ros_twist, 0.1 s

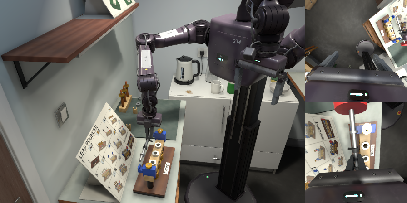R 512 -132 190, 2 -4 -100, -62 78 -4, 11. L 432 300 574, 0 0 -100, 0 -100 0, 110. Base. Camera 1044 599 930, -52 -68 -52, -78 63 -4

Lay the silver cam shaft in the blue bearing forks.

right_twist: {linear: {x: 0.025, y: 0.031, z: -0.023}, angular: {x: 0.00, y: 0.00, z: 0.00}}
right_gripper: {position: 0.000}
left_twist: {linear: {x: 0.000, y: 0.000, z: 0.000}, angular: {x: 0.00, y: 0.00, z: 0.00}}
left_gripper: {position: 0.110}
cmd_vel: {linear: {x: 0.000, y: 0.000}, angular: {z: 0.00}}
